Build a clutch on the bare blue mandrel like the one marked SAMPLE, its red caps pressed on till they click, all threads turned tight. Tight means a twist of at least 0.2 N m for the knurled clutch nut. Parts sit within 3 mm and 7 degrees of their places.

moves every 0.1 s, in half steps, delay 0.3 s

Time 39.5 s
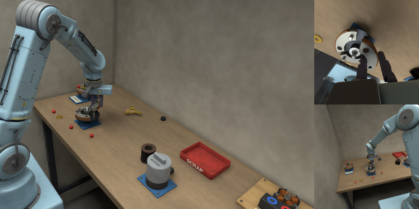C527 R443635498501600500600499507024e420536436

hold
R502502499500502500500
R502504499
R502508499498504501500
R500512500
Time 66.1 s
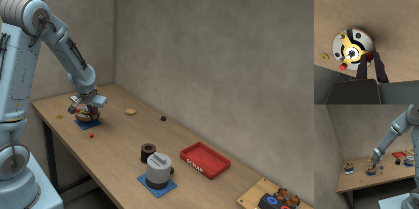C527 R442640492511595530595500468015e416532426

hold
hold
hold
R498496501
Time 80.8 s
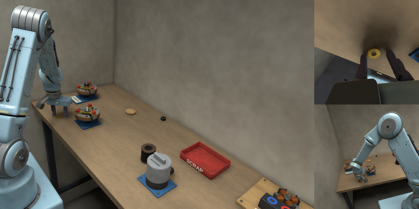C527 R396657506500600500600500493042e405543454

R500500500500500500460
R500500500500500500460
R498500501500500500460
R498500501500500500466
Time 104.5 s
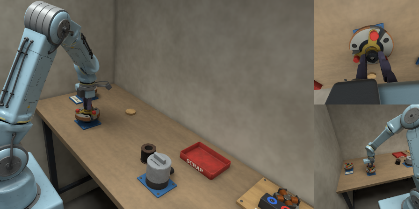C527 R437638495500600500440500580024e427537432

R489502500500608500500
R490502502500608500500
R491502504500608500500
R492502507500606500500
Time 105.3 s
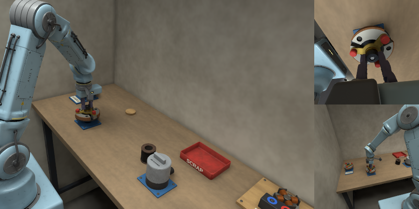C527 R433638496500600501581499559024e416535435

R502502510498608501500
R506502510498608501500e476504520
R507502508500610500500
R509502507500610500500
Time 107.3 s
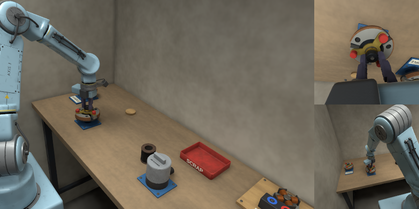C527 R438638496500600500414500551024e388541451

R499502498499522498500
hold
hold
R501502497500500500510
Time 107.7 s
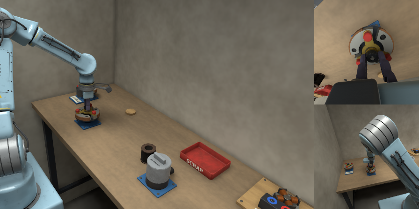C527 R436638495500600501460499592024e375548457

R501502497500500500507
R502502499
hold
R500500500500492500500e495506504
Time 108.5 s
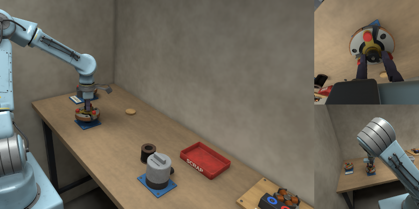C527 R436639494500600501460499591031e374549458

R506500515500386500500
R502500516500382500500
R501500514501382502500
R497498514501384502500
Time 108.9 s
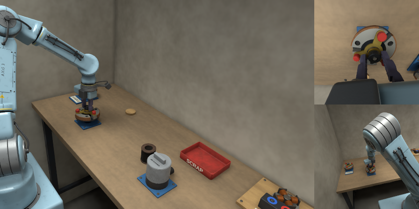C527 R439639495500600500414500551031e381545455

R495500515500384500500
R490500513500384500500
R489500511500384500500
R486500508500384500500
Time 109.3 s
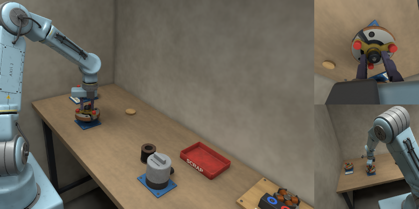C527 R439639498500600500406500465031e392541451

R484500504498384501500
R483500500498382501500
R484500498500382500500
R487500494501384502500
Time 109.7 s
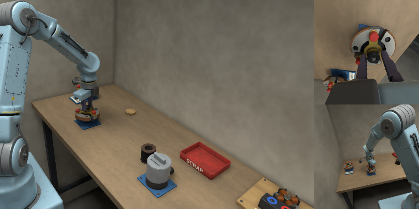C527 R436639501501600501468501405031e399539447

R487500490500386500500
R491500488500390500500
R493498488500388500500e513494484
R497500486500390500500
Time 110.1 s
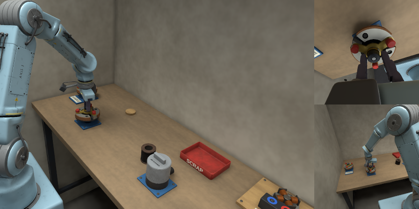C527 R433639501500600500555500416031e405537443

R497500486500392500500
R503500486500392500500
R503500486500392500500
R506500487500392500500
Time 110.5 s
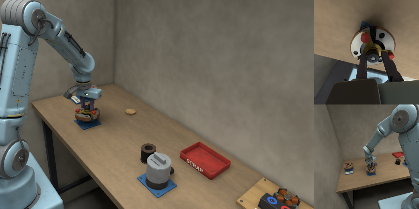C527 R431639498500600500599500485031e408536440

R509500490500396500500
R512500491500398500500
R512500493500398500500
R514500497500400500500
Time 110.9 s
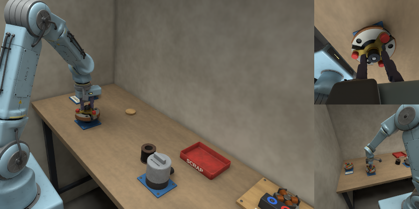C527 R432639495501600500578499563031e413535436

R514500499498398501500
R513500501499396503500
R513500506501396502500
R510500509502408499500
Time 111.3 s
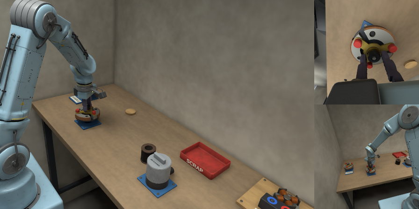C527 R435639493501600500512500599031e418535434

R504500509500424500469
R500500506500450500500
hold
hold
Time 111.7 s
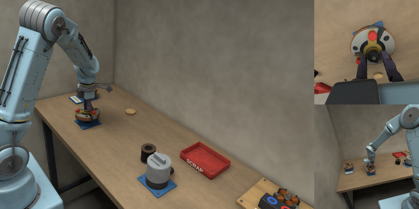C527 R437639494501600500440500580031e424536433

hold
hold
R499500496500528500500
R496500495500558500500
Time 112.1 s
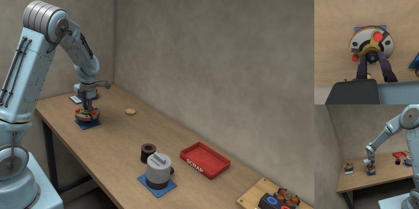C527 R437639495501600500424500565025e426537433

R493500494500582500500
R491500495500598500500
R490500495500608500500
R488500498500606500500
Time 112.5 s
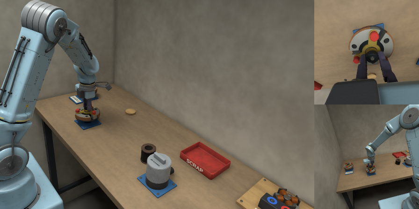C527 R437639495501600500440500580025e424536433

R489500500500608500500
R491500504500606500500
R491500506500606500500
R492500507500606500500
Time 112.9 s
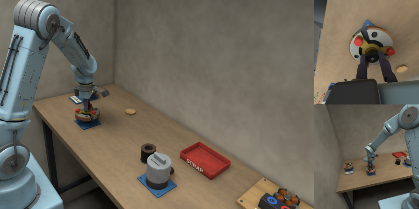C527 R435639494501600500513500599025e419535434

R495500509500606500500
R495500510500604500500
R497500510500608500500
R500500511500610500500e473504519
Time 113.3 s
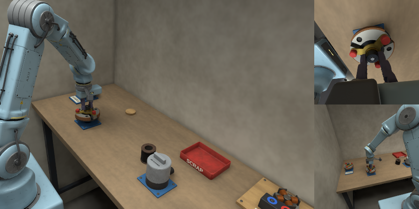C527 R433639496500600500581500558025e414535436

R504500509500610500500
R506500510500612500500
R507500508500612500500
R509500507500614500500
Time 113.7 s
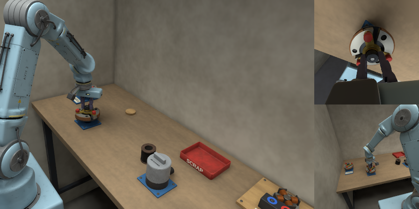C527 R432639498500600500598500481025e409536439

R511502506498616501500
R512502504498616501500
R513502499499618498500
R514502497499616498500
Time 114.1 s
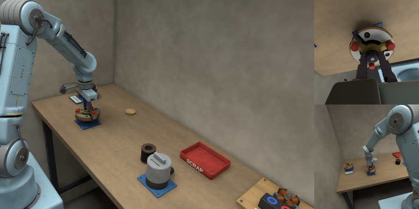C527 R433639500500600501550500413025e405537443

R513502495500618500500
R512502491500616500500e466510518
R509502490500618500500
R508502488500618500500
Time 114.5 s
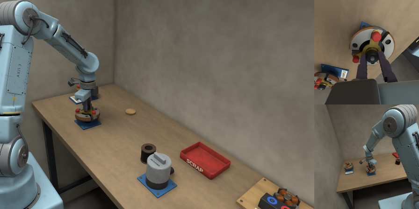C527 R436639500500600500464500407025e400538447

R504502488499616498500
R501502487499616498500
R499502487500618500500
R497502488500616500500
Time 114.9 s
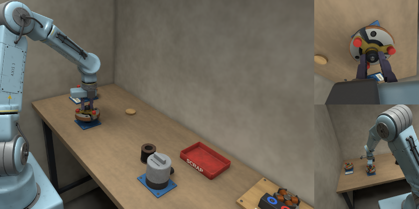C527 R438639498500600501405500470025e392540450

R496502489499616498500
R494502491499600498500e441536530
R495502493499578498500e434550539
R499502496499544498500e450542532
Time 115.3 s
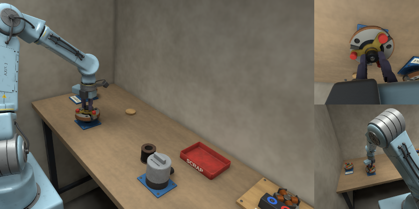C527 R438639496500600500416500554025e382544454

R499502498499516498500
hold
R502502499
R502502499498498501510
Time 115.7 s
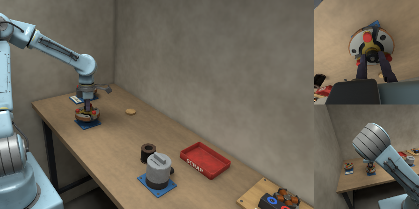C527 R436639495500600501460499592025e370553461

R502502499498498501507
hold
hold
R500500500500498500500
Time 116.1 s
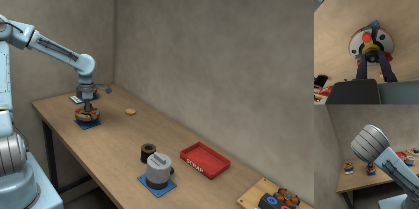C527 R436639494500600500462500592026e370553461

R504500499500478500500
R508500499500450500500
R512500502500422500500
R510500509500400500500
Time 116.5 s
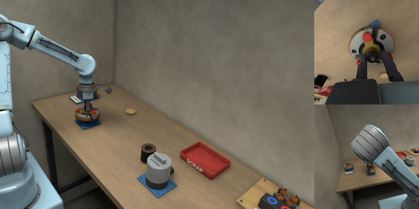C527 R436639494500600500459500591032e370553461

R507498512500390500500
R503498514500388500500
R501500514501388502500
R500500515501388502500
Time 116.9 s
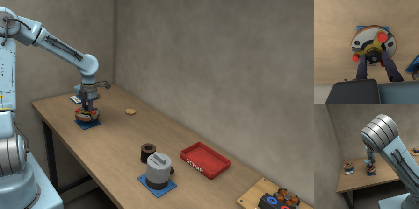C527 R439639495501600500413500548032e379547457

R497500514500390500500
R493500514500390500500
R490500513498390501500
R488500509498390501500
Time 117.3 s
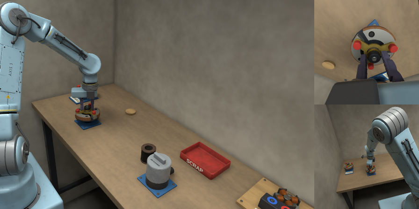C527 R439639499500600501406501466032e390542452

R487500505500390500500
R486498501501388502500
R485498500501388502500
R486500497500388500500
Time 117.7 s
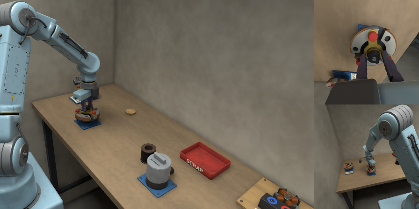C527 R436639501500600500463500407032e397540449

R484502493500386500500
R487500490500388500500
R491500488500388500500
R493500488500388500500e515494483
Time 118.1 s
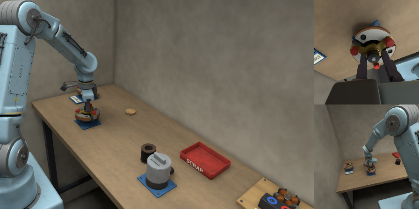C527 R433639501500600500547500412032e403538445

R495500487500392500500e513494484
R499500486500392500500e518494484
R503500486500392500500
R504500488500396500500
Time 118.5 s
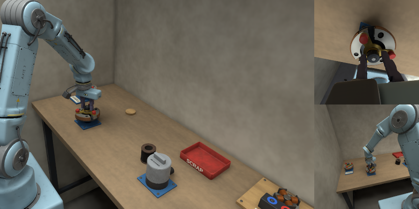C527 R431639498501600500597500476032e407536441

R506498489500396500500
R509498490500396500500
R512500491501398502500
R512502493501400502500
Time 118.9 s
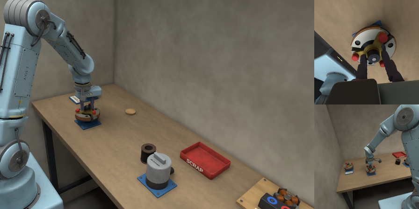C527 R432639495501600500584499555032e411535437

R513500495500398500500
R513500499500398500500
R514500503500400500500
R511500506500414500500e517504500
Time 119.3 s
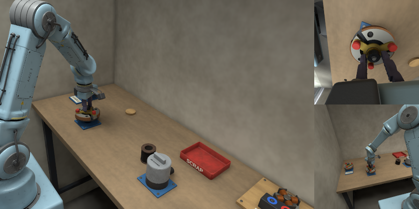C527 R434639493500600500521500598032e417535435

R505500507500432500468e512504502
R500500506500462500500e507504502
hold
R500500500500498500500
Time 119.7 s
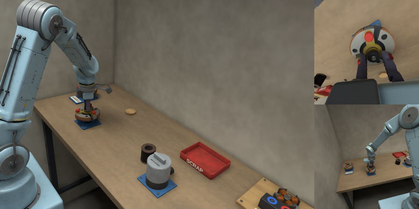C527 R437639494501600500454500589032e422535434

hold
hold
hold
hold
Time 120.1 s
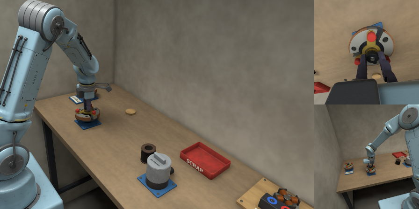C527 R437639495501600500444500583024e422536434

R499500498500528500500
R496500495500558500500
R492500497500582500500
R490500497500598500500
R489500500500604500500
R490500502500604500500
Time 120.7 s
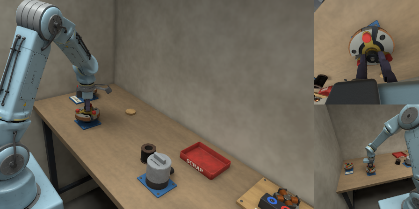C527 R436639494500600500470500595024e421536434

R491500504500604500500
R491500506500606500500
R494500507500604500500
R494500507500604500500
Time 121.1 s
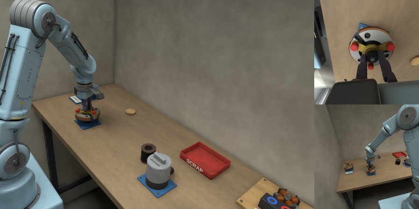C527 R434639495500600500545500589024e416535435

R497500508497606499500
R497500510497608499500e473504519
R500500511500608500500e473504519
R504500509500608500500e477506518
